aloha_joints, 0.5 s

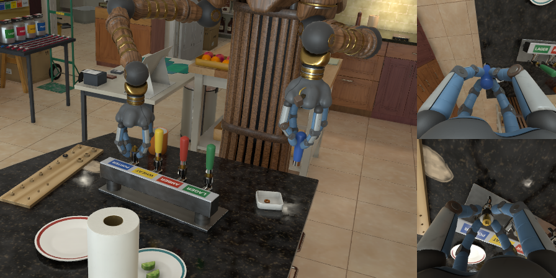R joints 30 97 -114 82 -79 68 159, 782 -173 137, 0 0 -100, 36 93 0, 37, tips 0 -28 178, 28 0 178, 0 28 178, -29 0 179. L joints 39 95 -82 55 90 -99 151, 864 417 360, 0 0 -100, 71 -71 0, 22, tips 0 21 178, 20 0 179, 0 -21 178, -22 0 178. Torso joints 475. Base. Camera 2074 653 860, -85 -36 -40, -42 90 8
[0.680, 1.666, -1.439, 0.952, 1.570, -1.727, 2.632, 0.11, 0.000, 0.021, 0.178, 0.020, 0.000, 0.179, 0.000, -0.021, 0.178, -0.022, 0.000, 0.178, 0.522, 1.695, -1.985, 1.423, -1.381, 1.185, 2.776, 0.19, 0.000, -0.028, 0.178, 0.028, 0.000, 0.178, 0.000, 0.028, 0.178, -0.029, 0.000, 0.179, 0.475, 0.000, 0.000, 0.000]

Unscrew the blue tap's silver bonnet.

[0.679, 1.667, -1.439, 0.950, 1.570, -1.728, 2.631, 0.04, -0.002, 0.010, 0.172, 0.005, 0.001, 0.171, 0.000, -0.005, 0.170, -0.004, 0.001, 0.168, 0.509, 1.722, -2.019, 1.418, -1.338, 1.159, 2.873, 0.19, 0.000, -0.028, 0.178, 0.028, 0.000, 0.178, 0.000, 0.028, 0.178, -0.029, 0.000, 0.179, 0.475, 0.000, 0.000, 0.000]
